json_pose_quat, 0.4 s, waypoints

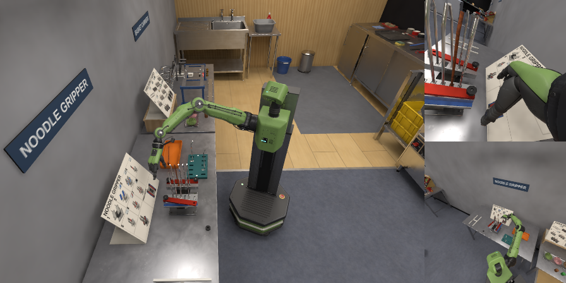R 591 -518 972, 14 16 -98, 99 4 15, 72, tips 15 -12 123, 16 105 124, 6 44 79, -10 40 74. Base. Camera 1303 133 1973, -70 -31 -65, -39 92 -2
{"arm": {"position": [0.591, -0.518, 0.972], "rotation": [0.004, -0.683, -0.723, -0.108], "gripper": 0.072, "thumb": [0.015, -0.012, 0.123], "index": [0.016, 0.105, 0.124], "middle": [0.006, 0.044, 0.079], "ring": [-0.010, 0.040, 0.074]}, "base": [0.000, 0.000, 0.000]}

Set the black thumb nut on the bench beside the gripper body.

{"arm": {"position": [0.592, -0.508, 0.968], "rotation": [0.004, -0.665, -0.742, -0.089], "gripper": 0.059, "thumb": [0.015, 0.002, 0.124], "index": [0.015, 0.097, 0.125], "middle": [0.006, 0.043, 0.074], "ring": [-0.010, 0.040, 0.066]}}
